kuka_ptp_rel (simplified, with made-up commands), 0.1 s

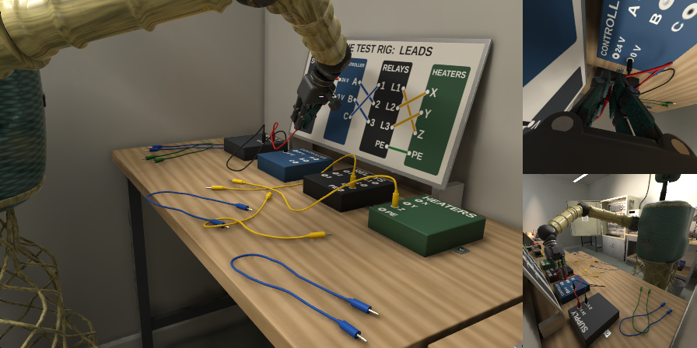R joints 109 33 58 85 145 49 113, 854 -44 993, -2 61 -79, -100 -4 -1, 10. Torso joints 651. Base. Camera 195 -1133 1230, 42 86 -30, 90 -44 0

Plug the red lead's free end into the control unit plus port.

PTP_REL {A1 -0.76, A2 0.13, A3 0.17, A4 -0.15, A5 0.07, A6 -0.45, A7 -0.74}
GRIP(0.4)
